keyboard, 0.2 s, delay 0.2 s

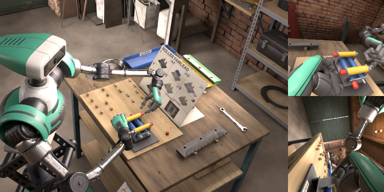R -11 1317 1279, 25 60 76, -69 -44 58, 0, tips 21 44 80, 17 48 125, 6 44 75, -10 40 66, -23 39 59. L 111 1316 1389, -63 66 -41, -54 0 84, 15, tips 15 -25 124, 15 -68 125, 6 -43 74, -10 -40 66, -21 -39 59. Base. Camera 1417, 5 66 75, 100 -8 0

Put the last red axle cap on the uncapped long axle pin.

L> d10 r18 e2 l4 z2
